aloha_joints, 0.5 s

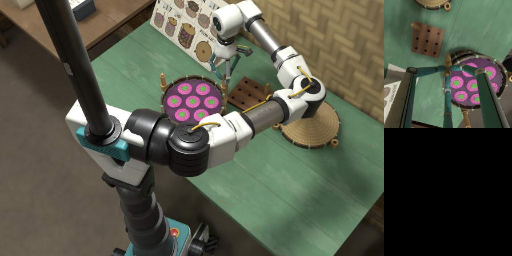R joints 76 39 -77 93 -101 95 82, 527 -125 225, 0 0 -100, -86 50 0, 13, tips 0 -13 198, 10 6 199, -12 7 199. Torso joints 457. Base. Camera -448 -456 1494, 48 24 -84, 38 -92 -5
[1.326, 0.685, -1.338, 1.619, -1.763, 1.651, 1.431, 0.07, 0.000, -0.013, 0.198, 0.010, 0.006, 0.199, -0.012, 0.007, 0.199, 0.457, 0.000, 0.000, 0.000]

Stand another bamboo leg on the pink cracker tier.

[1.319, 0.684, -1.341, 1.616, -1.769, 1.643, 1.430, 0.00, 0.000, -0.002, 0.195, -0.008, -0.003, 0.191, 0.006, 0.000, 0.192, 0.457, 0.000, 0.000, 0.000]
